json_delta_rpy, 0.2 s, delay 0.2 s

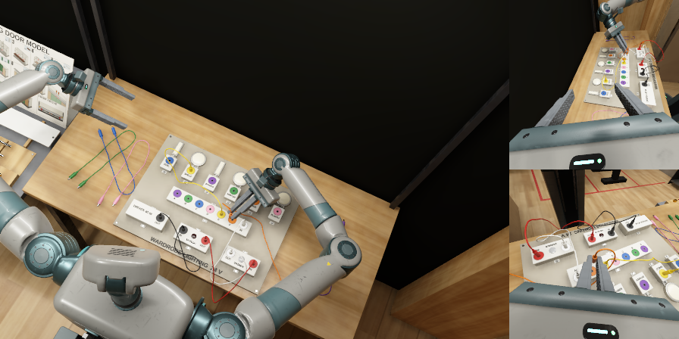R 497 -86 103, -61 36 -70, 51 86 0, 10. L 591 356 276, 25 -77 -59, -95 -31 0, 99. Base. Camera -93 -246 1751, 42 9 -90, 42 -90 11

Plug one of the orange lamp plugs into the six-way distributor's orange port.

{"right": {"position": {"x": 0.1, "y": -0.6, "z": -1.0}, "grip": 0.00}, "left": {"position": {"x": -0.3, "y": -0.1, "z": 0.2}}}
